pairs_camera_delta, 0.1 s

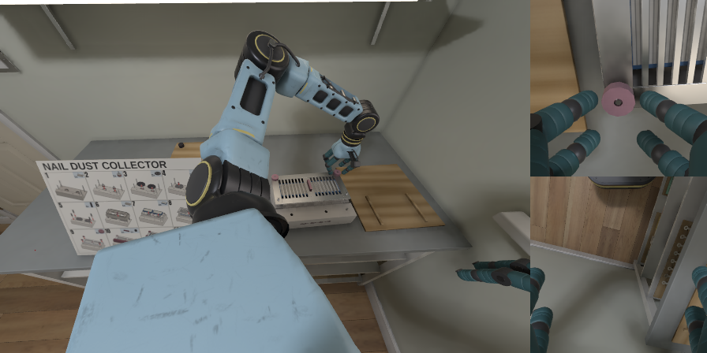R 348 193 233, 0 66 75, -30 -72 63, 112, tips 19 -66 131, 19 66 131, -19 66 131, -19 -66 131. L 266 -33 660, 0 59 81, -100 1 0, 32, tips 19 24 131, 19 -24 131, -19 -24 131, -19 24 131. Base. Head 72 49. Camera 577, 0 -66 -75

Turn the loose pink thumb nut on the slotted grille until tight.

R: position x=+0 y=+0 z=+0 | L: position x=-11 y=+2 z=-2 rotation rx=-0.1 ry=-23.4 rz=-26.7 grip=-1 thumb thumb_x=+0 thumb_y=+0 thumb_z=+0 index index_x=+0 index_y=+0 index_z=+0 middle middle_x=+0 middle_y=+0 middle_z=+0 ring ring_x=+0 ring_y=+0 ring_z=+0 | base forward=+0 left=+0 turn_left=+0.0
